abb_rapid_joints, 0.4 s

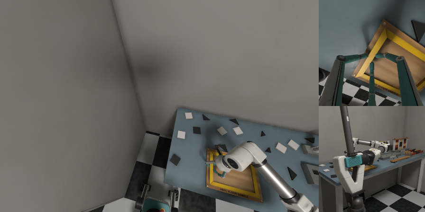R joints 123 76 -96 122 -81 98 -43, 438 -297 35, 0 0 -100, -1 -100 0, 25, tips 0 -19 199, 16 10 200, -16 9 199. Torso joints 161. Base. Camera 278 7 860, 54 13 -83, 23 -97 -1
MoveAbsJ [122.8,76.3,-95.9,122.0,-80.9,97.6,-43.3], vmax, fine, tool0;
g_MoveTo 24.7;
Set_thumb [0.0,-19.3,199.4];
Set_index [15.9,9.6,199.5];
Set_middle [-15.8,9.5,199.3];
Set_torso [160.8];
Set_base [0.0,0.0,0.0];

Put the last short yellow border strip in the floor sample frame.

MoveAbsJ [122.3,76.7,-96.1,121.9,-81.4,97.2,-43.8], vmax, fine, tool0;
g_MoveTo 10.0;
Set_thumb [0.0,-14.5,198.3];
Set_index [14.6,6.1,198.9];
Set_middle [-14.7,6.4,198.7];
Set_base [0.0,-0.2,0.0];
